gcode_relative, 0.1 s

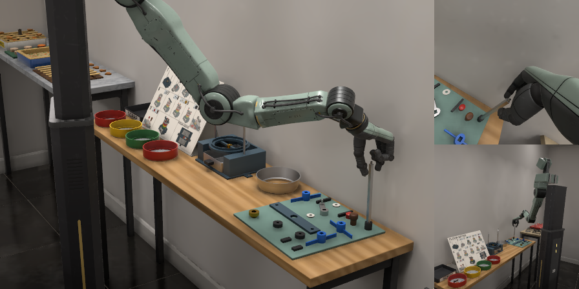R 707 -259 204, 8 2 -100, 94 32 8, 15, tips 20 32 148, 21 80 150, 8 53 90, -13 49 80. Base. Camera -81 -2009 966, 18 92 -35, 98 -19 0

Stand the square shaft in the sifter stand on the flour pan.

G91 G1 X-0.5 Y0.8 Z-0.4 A0.0 B0.0 C0.0 S15.4
